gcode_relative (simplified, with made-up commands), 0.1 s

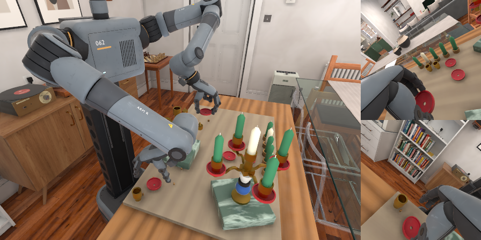R 498 -173 75, 0 -1 -100, -91 -41 0, 91, tips 16 -7 124, 28 100 125, 6 100 124, -13 40 66. L 471 164 168, 2 -1 -100, -75 -66 -1, 44, tips 16 -12 124, 26 -73 125, 6 -73 124, -14 -43 56. Base. Camera 869 -441 567, -57 63 -53, 75 67 -1

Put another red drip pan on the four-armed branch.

T2 G91 G1 X-12.8 Y-11.8 Z13.6 A-0.1 B0.1 C0.7 S29.5
T2 M100 (thumb) 0.0 1.0 0.0
